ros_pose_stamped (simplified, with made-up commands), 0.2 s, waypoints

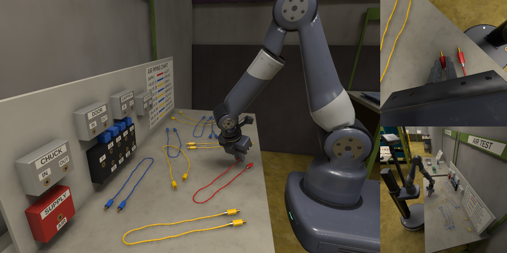R 328 -149 30, -26 -42 -87, -86 50 2, 13. Base. Camera 343 639 458, 21 -91 -37, -97 -22 0
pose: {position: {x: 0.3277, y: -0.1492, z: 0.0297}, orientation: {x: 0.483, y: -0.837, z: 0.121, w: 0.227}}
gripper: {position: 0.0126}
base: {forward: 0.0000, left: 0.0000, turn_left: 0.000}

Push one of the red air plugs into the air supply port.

pose: {position: {x: 0.3271, y: -0.1495, z: 0.0545}, orientation: {x: 0.483, y: -0.837, z: 0.121, w: 0.227}}
gripper: {position: 0.0005}
